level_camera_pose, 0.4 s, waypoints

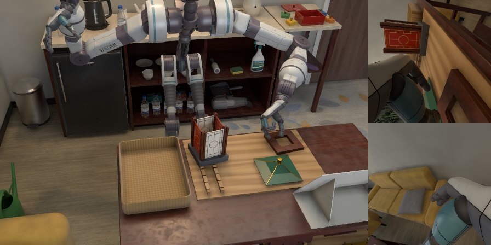R -557 758 1610, 45 58 -68, -89 29 -34, 119, tips 21 -14 152, 30 130 154, 6 130 155. L 468 1162 1427, 21 65 -73, 96 0 28, 29, tips 21 -24 153, 22 -92 155, 9 -54 93. Base. Camera 2015, 1 61 79, 100 -1 0
R361690653545558432411529466119t500500500i500500500m500500500 L617791607521565427596500528029t500500500i500500500m500500500 B500500500

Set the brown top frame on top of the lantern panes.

R361690652 L617794607522564426596500528029i500501500m500500499
